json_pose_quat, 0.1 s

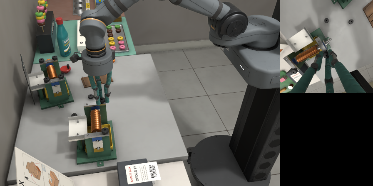R 663 69 144, 0 0 -100, 23 -97 0, 22. Base. Camera 649 866 821, -12 -76 -64, -99 16 0
{"arm": {"position": [0.663, 0.069, 0.144], "rotation": [0.000, -0.993, -0.115, 0.000], "gripper": 0.022}, "base": [0.000, 0.000, 0.000]}

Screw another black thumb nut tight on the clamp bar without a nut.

{"arm": {"position": [0.663, 0.069, 0.143], "rotation": [0.000, -0.983, -0.183, 0.000], "gripper": 0.037}}
